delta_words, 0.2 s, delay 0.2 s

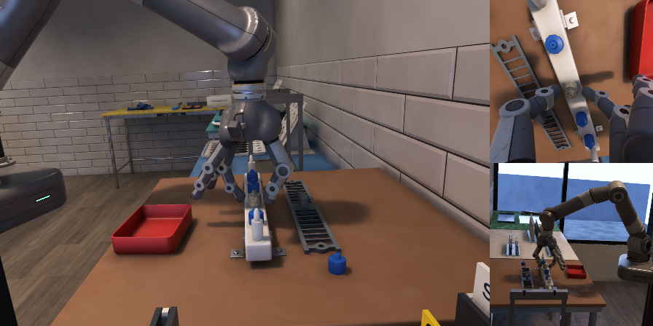R 6 225 640, 0 100 0, -94 0 34, 36, tips 0 -31 176, 30 107 171, 0 29 178, -30 107 170. Camera 296, -1 25 97, 100 5 0

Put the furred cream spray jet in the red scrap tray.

R right 1 near 1 tipaway 0 close 9t500506499i500518486m500496500r500518487
